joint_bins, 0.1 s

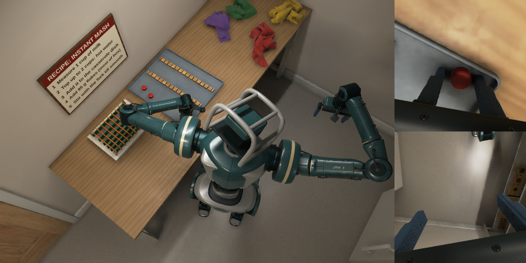R joints 7 115 17 117 124 -98 32, 313 -365 1161, 0 0 -100, 0 100 0, 110. L joints 37 76 -67 129 -118 76 -41, 298 304 817, 1 1 -100, -100 9 -1, 46. Torso joints 402. Base. Camera -414 -3 2379, 38 14 -91, 27 -96 -3

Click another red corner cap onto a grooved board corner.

128 128 128 128 128 128 128 255 128 128 128 128 128 128 128 15 128 128 128 128
